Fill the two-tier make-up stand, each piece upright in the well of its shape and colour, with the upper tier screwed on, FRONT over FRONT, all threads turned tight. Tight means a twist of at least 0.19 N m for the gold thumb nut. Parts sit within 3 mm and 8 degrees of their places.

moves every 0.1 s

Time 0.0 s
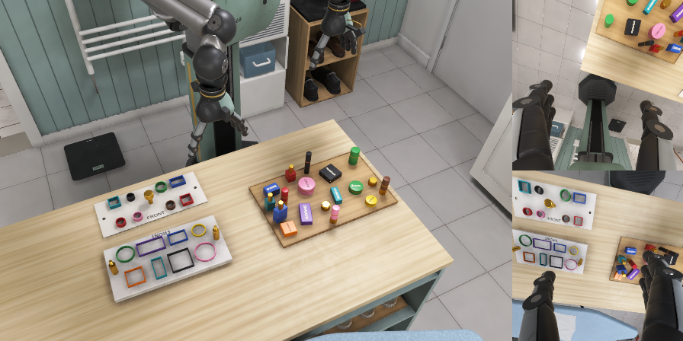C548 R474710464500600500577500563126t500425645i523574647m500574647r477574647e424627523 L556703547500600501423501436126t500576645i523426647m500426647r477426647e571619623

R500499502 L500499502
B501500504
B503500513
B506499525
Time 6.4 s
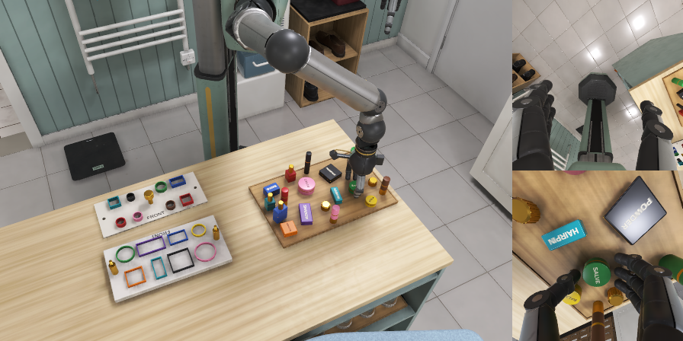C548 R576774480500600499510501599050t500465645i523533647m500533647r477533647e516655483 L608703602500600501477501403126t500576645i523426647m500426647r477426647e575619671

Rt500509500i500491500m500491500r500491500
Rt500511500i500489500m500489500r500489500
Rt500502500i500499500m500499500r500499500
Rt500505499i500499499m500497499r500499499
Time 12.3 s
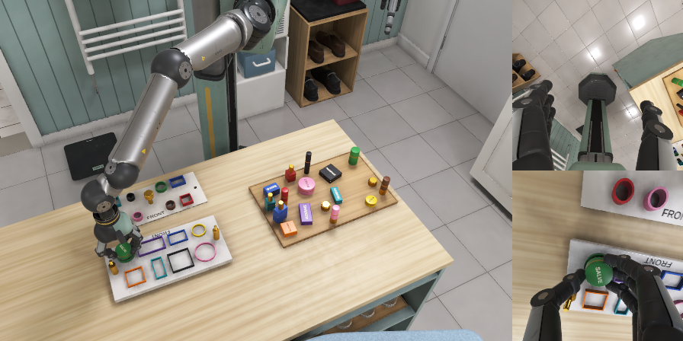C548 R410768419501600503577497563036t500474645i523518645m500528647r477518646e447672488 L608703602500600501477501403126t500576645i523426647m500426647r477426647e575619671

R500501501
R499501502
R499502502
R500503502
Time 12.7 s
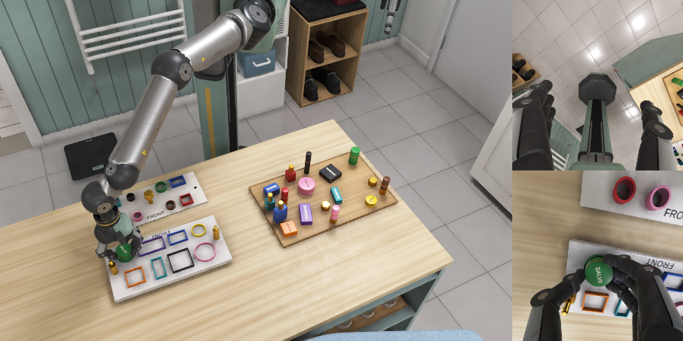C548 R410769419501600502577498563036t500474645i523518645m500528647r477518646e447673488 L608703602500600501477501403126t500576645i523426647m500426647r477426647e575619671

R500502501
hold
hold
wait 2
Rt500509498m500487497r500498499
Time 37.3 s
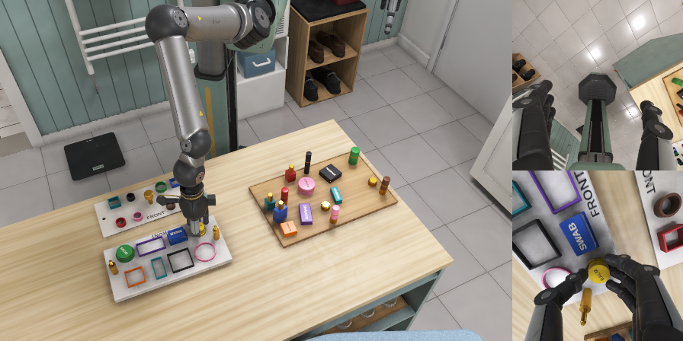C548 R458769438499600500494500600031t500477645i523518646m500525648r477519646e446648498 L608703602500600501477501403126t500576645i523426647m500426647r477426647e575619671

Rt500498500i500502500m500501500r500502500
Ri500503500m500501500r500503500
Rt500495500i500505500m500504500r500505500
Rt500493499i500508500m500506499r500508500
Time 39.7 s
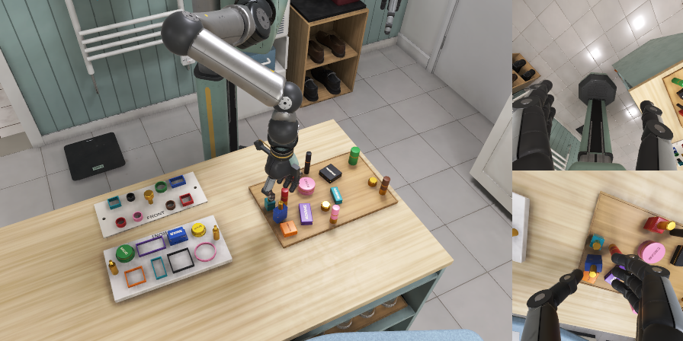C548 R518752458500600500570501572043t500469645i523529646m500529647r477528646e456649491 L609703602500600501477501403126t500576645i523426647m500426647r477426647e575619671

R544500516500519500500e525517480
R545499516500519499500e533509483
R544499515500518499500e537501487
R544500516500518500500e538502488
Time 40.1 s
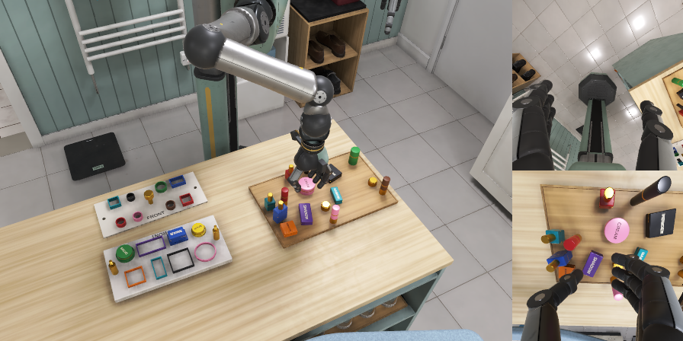C548 R538752464500600500587500549043t500469645i523529646m500529647r477528646e469653484 L608703602500600501477501403126t500576645i523426647m500426647r477426647e575619671

R543501516500518500500e536514486
R539503514500516499500e531519487
R534504512500514499500e532506493
R528515511500512499500e534496498
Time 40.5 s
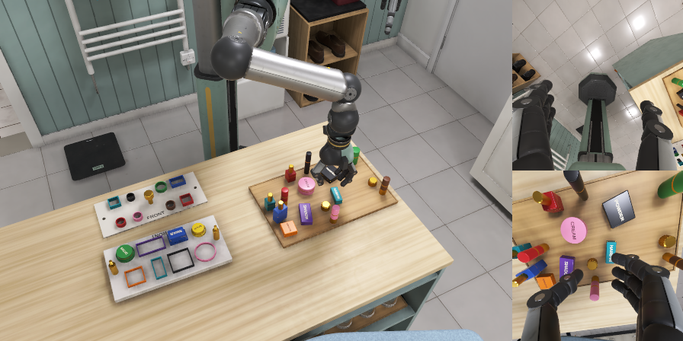C548 R555755470500600500596500527043t500469645i523529646m500529647r477528646e484657479 L608703602500600501477501403126t500576645i523426647m500426647r477426647e575619671

R524529510500509499500e535499499
R515530507500505499500i500500501e525506498
R505523503e512509497
R500512501
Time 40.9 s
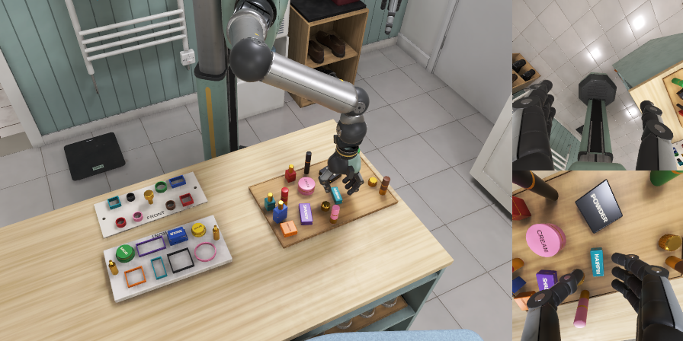C548 R560767472500600500598500520043t500469645i523529647m500529647r477528646e495658478 L609703602500600501477501403126t500576645i523426647m500426647r477426647e575619671

R498503501500500499500
hold
hold
hold
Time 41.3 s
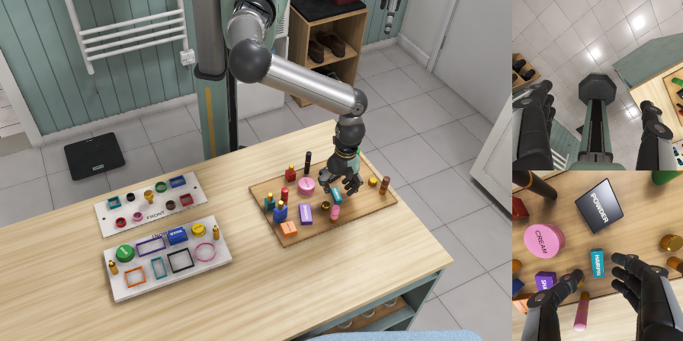C548 R560767472500600500598500520043t500469645i523529647m500529647r477528646e494659478 L608703602500600501477501403126t500576645i523426647m500426647r477426647e575619671

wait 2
R499499501
hold
Rt500501500i500499500m500499500
R499504501t500504500i500495500m500495500r500497501
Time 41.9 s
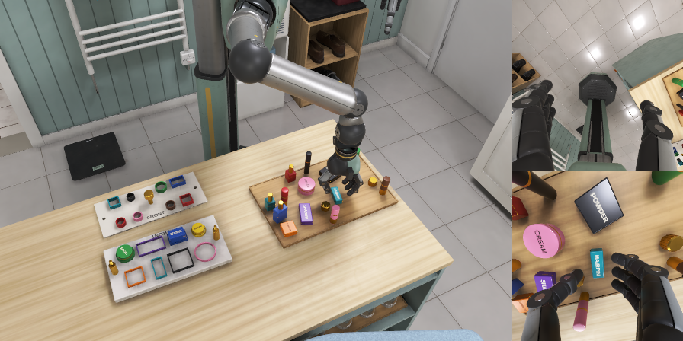C548 R560767472500600500598500520042t500469645i523529647m500529647r477528646e495659478 L608703602500600501477501403126t500576645i523426647m500426647r477426647e575619671

R499511502499500500500t500505500i500494500r500496501
R499514502t500505500m500495500r500496500
R499512502t500502500i500498500m500499500r500499500
R499507501i500499500m500499500r500499500
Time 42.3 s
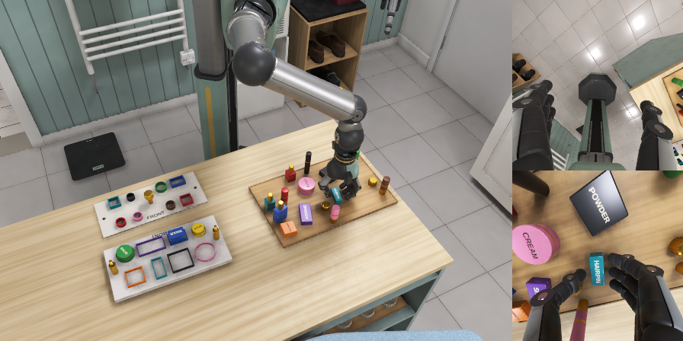C548 R560773472500600499598500520033t500474645i523524647m500524647r477525647e497661478 L609703602500600501477501403126t500576645i523426647m500426647r477426647e575619671

R499501501500500500500t500501500i500499500m500499500r500499500
Rt500506499i500496499m500497499r500497499
Rt500502500i500500499m500499500r500498500
Rt500501500i500499500r500499500
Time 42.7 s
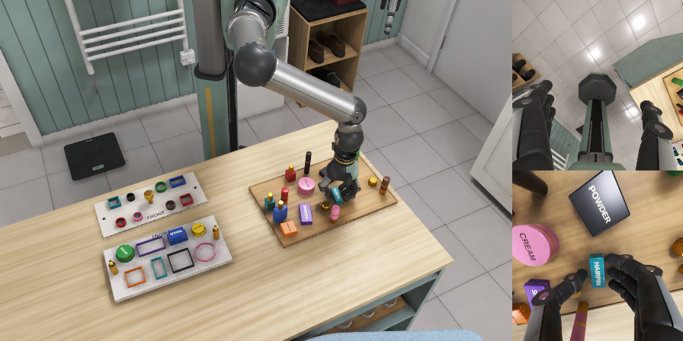C548 R560773472500600500598500520029t500476645i523522646m500523646r477523647e497661478 L608703602500600501477501403126t500576645i523426647m500426647r477426647e575619671

Rt500502500i500497500m500497500r500497500
Rt500504500m500495500r500495500
Ri500495500
Rt500504500i500495500m500495500r500495500
Rt500504500m500496500r500496500
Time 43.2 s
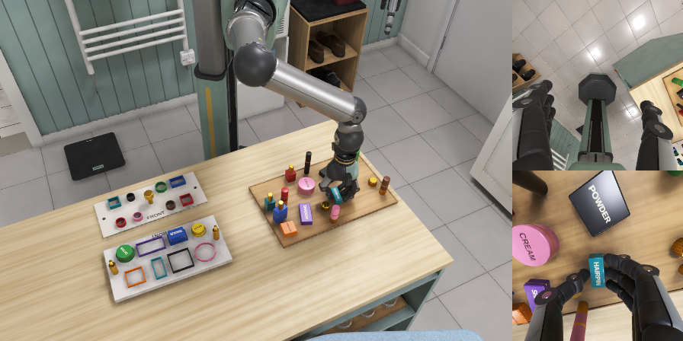C548 R560773472500600500598500520021t500480645i523518647m500518646r477519647e497661478 L608703602500600501477501403126t500576645i523426647m500426647r477426647e575619671

Rt500503499i500499499m500499499r500499499
Rt500508498i500498499m500497499r500497499
Rt500512495i500495498m500495498r500495498
hold
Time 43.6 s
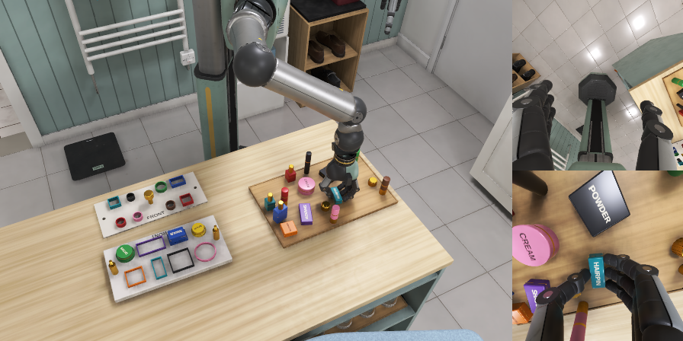C548 R560773472500600500598500520018t500481645i523517646m500517646r477518646e497661478 L608703602500600501477501403126t500576645i523426647m500426647r477426647e575619671

Rt500512496i500493498m500493498r500493498
R499488501t500511496
R498474501
R491462498
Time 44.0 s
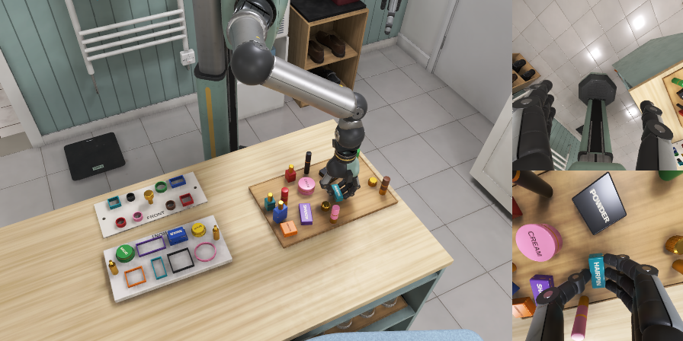C548 R560768472500600500598500520017t500482644i523517646m500517646r477517646e495659478 L609703602500600501477501403126t500576645i523426647m500426647r477426647e575619671

R482456493
R473463488500499500500e470484507
R465476484500498500500e472474513
R459485481499498500500e471475515
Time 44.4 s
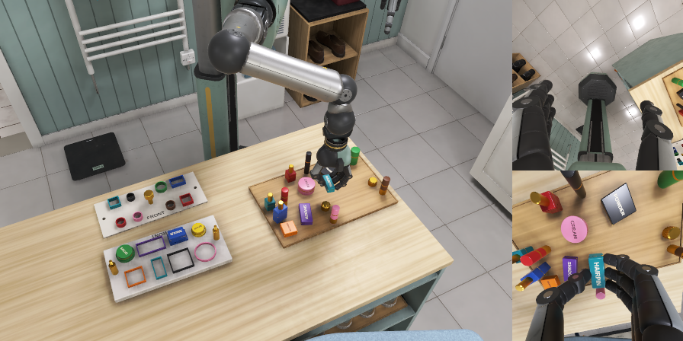C548 R550753467501600500598499522017t500482644i523517646m500517646r477517646e481652481 L608703602500600501477501403126t500576645i523426647m500426647r477426647e575619671

R454491479500498499500e468482515
R451495477500498499500e469484515
R449497477
R449497476499498500500
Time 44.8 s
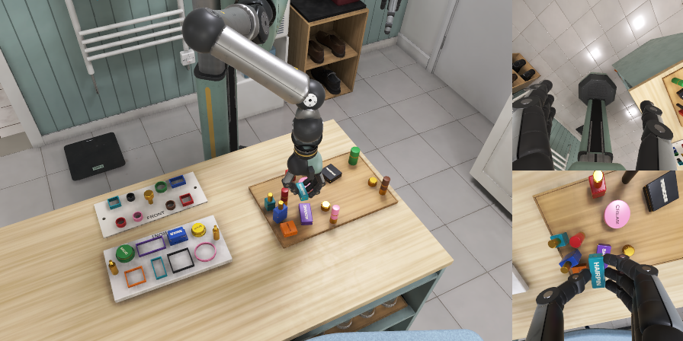C548 R529751456502600499597498524017t500482644i523517646m500517646r477517646e467644489 L608703602500600501477501403126t500576645i523426647m500426647r477426647e575619671

R451497477500498499500
R451497478500498499500
R451497477500498499500
R451496477499498499500
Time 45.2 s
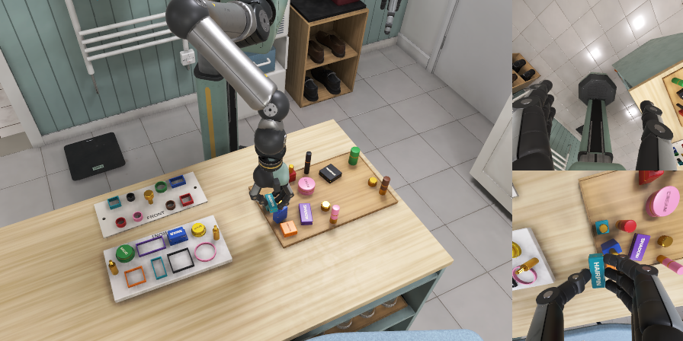C548 R507750445504600499596496528017t500482644i523517646m500517646r477517646e458640495 L608703602500600501477501403126t500576645i523426647m500426647r477426647e575619671

R450496477499498499500
R450497477500498499500
R451497477500498499500
R451497476499498499500
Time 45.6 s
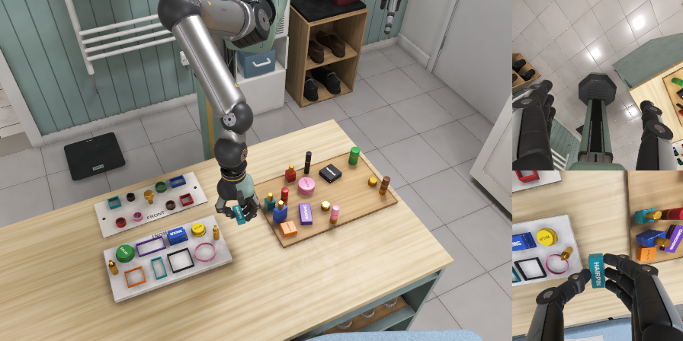C548 R485749434506600499595495531017t500482644i523517646m500517646r477517646e454639498 L608703602500600501477501403126t500576645i523426647m500426647r477426647e575619671

R451496476499498499500
R451497477500498499500
R450497477500498499500
R450497477499498499500
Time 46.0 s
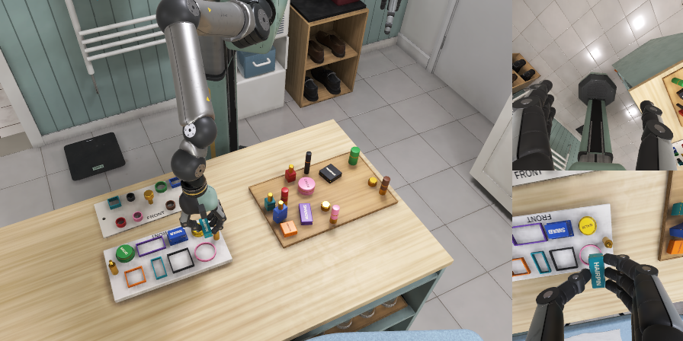C548 R463748423508600500594493534017t500482644i523517646m500517646r477517646e453642496 L608703602500600501477501403126t500576645i523426647m500426647r477426647e575619671

R450497477499498499500
R452501477499498499500
R454510478499498500500
R460521481500498500500
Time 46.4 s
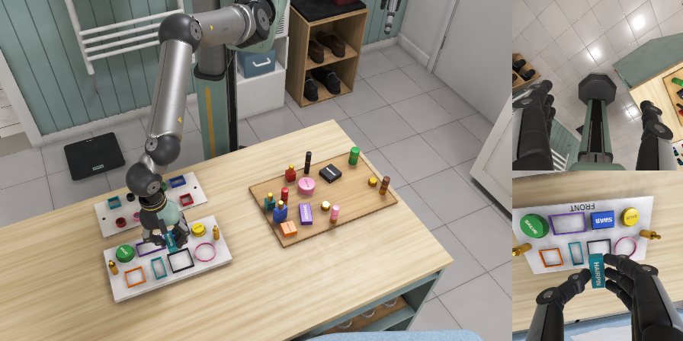C548 R442749413509600499592492537017t500482644i523517646m500517646r477517646e454652490 L608703602500600501477501403126t500576645i523426647m500426647r477426647e575619671

R472532487
R485536493499500500500
R494529498
R498518501
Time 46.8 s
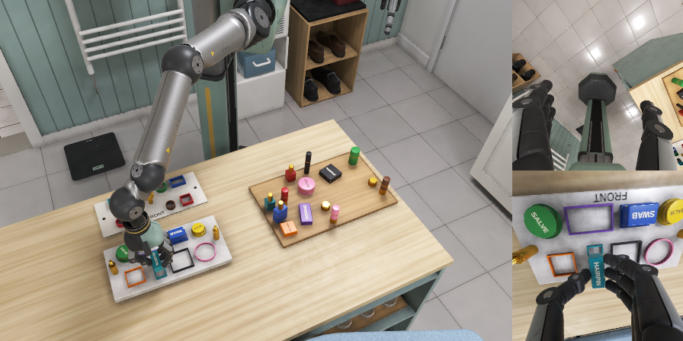C548 R434764408510599500592491538017t500482644i523517646m500517646r477517646e454668485 L608703602500600501477501403126t500576645i523426647m500426647r477426647e575619671

R500508503
R500502502
hold
hold
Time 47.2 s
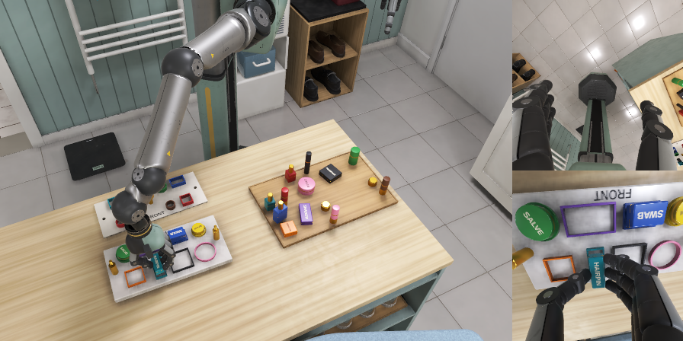C548 R434766408510600499592491538017t500482644i523517646m500517646r477517646e454669484 L609703602500600501477501403126t500576645i523426647m500426647r477426647e575619671

hold
hold
hold
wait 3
R499499502501500498500
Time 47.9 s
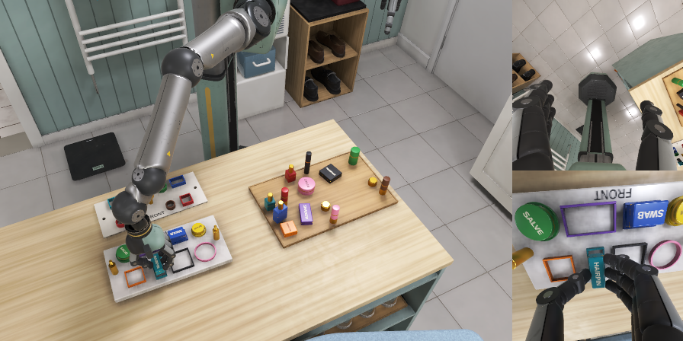C548 R434766408510600499592491538017t500482644i523517646m500517646r477517646e454669484 L608703602500600501477501403126t500576645i523426647m500426647r477426647e575619671

R499500502501500497500
R500502502501500498500
R500502501
R500502502
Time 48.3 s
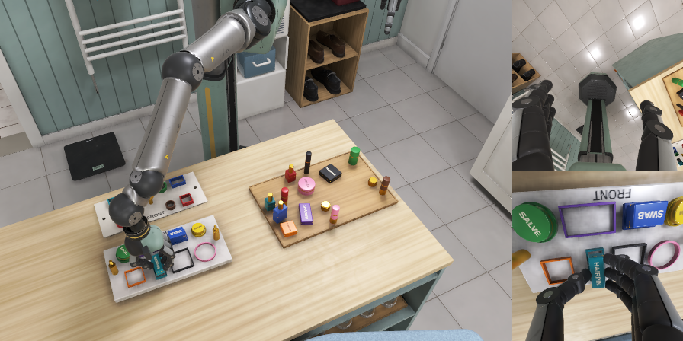C548 R434767408512599501592488538017t500482644i523517646m500517646r477517646e454671484 L608703602500600501477501403126t500576645i523426647m500426647r477426647e575619671

R500502502
R498502502
R497501502
R497501503
